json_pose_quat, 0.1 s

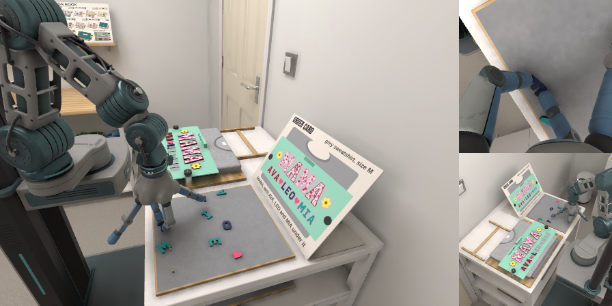R 277 -276 30, 0 0 -100, 38 -93 0, 20, tips 0 -19 158, 124 0 138, 0 19 158, -124 0 138. Base. Camera 307 -775 507, 26 83 -49, 96 -28 2
{"arm": {"position": [0.277, -0.276, 0.030], "rotation": [0.000, -0.981, -0.191, 0.000], "gripper": 0.020, "thumb": [0.000, -0.019, 0.158], "index": [0.124, 0.000, 0.138], "middle": [0.000, 0.019, 0.158], "ring": [-0.124, 0.000, 0.138]}, "base": [0.000, 0.000, 0.000]}

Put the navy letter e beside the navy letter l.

{"arm": {"position": [0.277, -0.277, 0.030], "gripper": 0.009, "thumb": [0.000, -0.014, 0.158], "middle": [0.000, 0.013, 0.158]}}
